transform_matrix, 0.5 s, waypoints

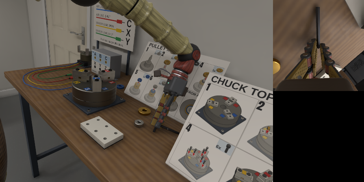R 426 -572 36, -45 16 -88, -85 -38 37, 7. Camera -149 -656 408, 87 28 -41, 35 -93 11
matrix: 0.271 -0.850 -0.451 0.426 -0.912 -0.376 0.162 -0.572 -0.307 0.368 -0.878 0.036; gripper: 0.007

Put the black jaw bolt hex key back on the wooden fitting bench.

matrix: 0.270 -0.850 -0.452 0.425 -0.912 -0.376 0.162 -0.572 -0.308 0.368 -0.877 0.039; gripper: 0.024
